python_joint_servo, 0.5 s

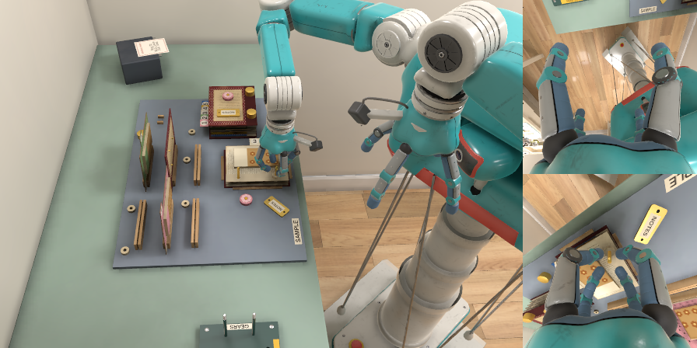R joints 8 81 -22 139 73 -86 77, 268 -372 71, 1 0 -100, 92 -39 0, 28, tips 0 -21 122, 20 0 123, 0 20 123, -21 0 123. L joints 117 25 -64 83 -64 103 -1, 352 -35 397, 0 0 -100, 0 -100 0, 126, tips 0 73 123, 73 0 123, 0 -73 123, -73 0 123. Torso joints 445. Base. Camera 802 144 883, -45 -48 -75, -75 66 3
right.servo_j([0.148, 1.422, -0.380, 2.425, 1.274, -1.509, 1.342])
right.gripper.move(0.028)
right.move_thumb(0.000, -0.021, 0.122)
right.move_index(0.020, 0.000, 0.123)
right.move_middle(0.000, 0.020, 0.123)
right.move_ring(-0.021, 0.000, 0.123)
left.servo_j([2.045, 0.431, -1.116, 1.444, -1.118, 1.791, -0.021])
left.gripper.move(0.126)
left.move_thumb(0.000, 0.073, 0.123)
left.move_index(0.073, 0.000, 0.123)
left.move_middle(0.000, -0.073, 0.123)
left.move_ring(-0.073, 0.000, 0.123)
torso.move(0.445)
base.move(0.000, 0.000, 0.000)

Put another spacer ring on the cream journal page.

right.servo_j([0.165, 1.453, -0.341, 2.443, 1.337, -1.523, 1.352])
right.gripper.move(0.029)
right.move_thumb(0.000, -0.021, 0.124)
right.move_ring(-0.021, 0.000, 0.124)
